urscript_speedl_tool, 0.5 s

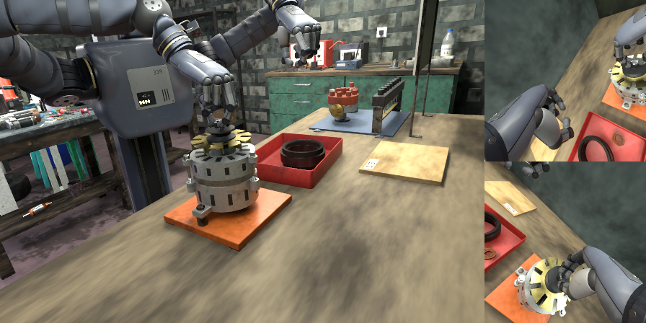R -59 139 573, 0 100 0, 89 0 -46, 11, tips 14 33 124, 24 60 125, 6 57 125, -10 41 57, -22 41 51. L 113 71 710, 0 100 -1, -40 1 92, 7, tips 18 -32 107, 18 -63 108, 6 -43 74, -10 -40 66, -21 -39 60. Camera 345, -3 37 93, 100 9 0

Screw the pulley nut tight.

speedl(in_tool([0.000, 0.002, 0.000, -0.01, 0.00, 2.01]), a=5) # right
rq_move(255) # right
set_thumb([0.000, 0.000, 0.000]) # right
set_index([0.000, 0.000, 0.000]) # right
set_middle([0.000, 0.000, 0.000]) # right
set_ring([0.001, 0.003, -0.002]) # right
set_little([0.000, 0.000, 0.000]) # right
speedl(in_tool([0.000, 0.000, 0.000, 0.00, 0.00, 0.00]), a=5) # left
rq_move(239) # left
set_thumb([0.000, 0.000, 0.000]) # left
set_index([0.000, 0.000, 0.000]) # left
set_middle([0.000, 0.000, 0.000]) # left
set_ring([0.000, 0.000, 0.000]) # left
set_little([0.000, 0.000, 0.000]) # left
